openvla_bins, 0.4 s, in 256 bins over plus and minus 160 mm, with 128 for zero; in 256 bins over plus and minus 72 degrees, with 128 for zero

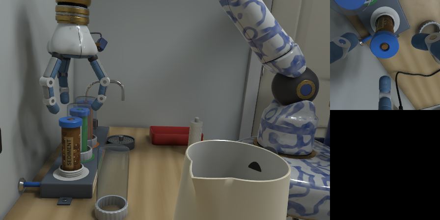R -184 -16 540, -8 97 23, 60 23 -77, 74, tips 0 -45 147, 38 22 147, -39 23 147. Camera 307, 8 -97 -22

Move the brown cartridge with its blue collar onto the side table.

125 152 132 128 128 128 107 128 135 128 123 125 128 134 125 128
